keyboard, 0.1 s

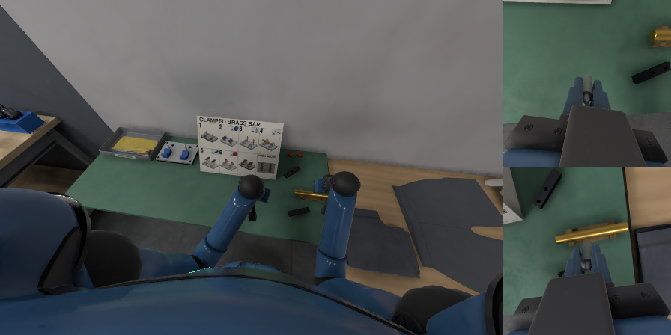R 288 635 338, 6 91 40, 99 0 -15, 17. L 35 656 316, 16 94 31, 94 -5 -34, 17. Base. Head 9 54. Camera 1621, 0 81 58, 100 0 0

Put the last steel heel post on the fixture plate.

R> a17 s2 x17 L> a15 r2 w10 q2 x17
